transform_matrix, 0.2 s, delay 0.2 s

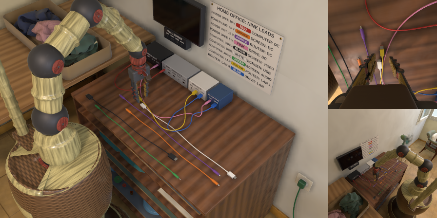R 545 134 746, 0 0 -100, 99 -11 0, 43. Base. Camera -301 -990 2063, 46 53 -71, 73 -68 -2
matrix: 0.114 0.993 -0.005 0.545 0.993 -0.114 0.000 0.134 0.000 -0.005 -1.000 0.746; gripper: 0.043
base: 0.000 0.000 0.000

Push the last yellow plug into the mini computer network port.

matrix: 0.096 0.995 -0.009 0.545 0.995 -0.096 -0.007 0.139 -0.008 -0.008 -1.000 0.732; gripper: 0.020
